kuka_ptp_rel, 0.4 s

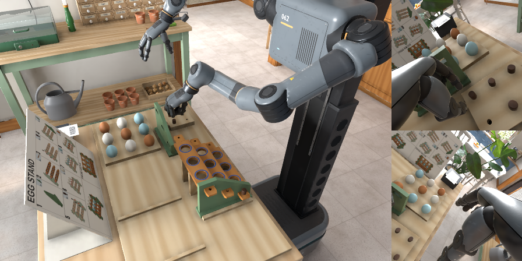R joints 6 138 -41 118 -29 13 154, 470 -415 288, 0 0 -100, 100 0 0, 96, tips 17 -13 122, 29 106 123, 6 107 125, -18 107 121. L joints 63 2 -87 81 26 -71 98, 474 -242 94, -7 -14 -99, -99 14 5, 12, tips 16 -26 124, 25 -66 125, 6 -44 75, -13 -40 67. Torso joints 740. Base. Camera 840 681 812, -34 -69 -63, -89 45 -2

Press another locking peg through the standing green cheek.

L: PTP_REL {A1 -0.14, A2 -0.72, A3 -0.26, A4 -1.26, A5 -0.13, A6 0.60, A7 -0.01}
L: GRIP(12.9)
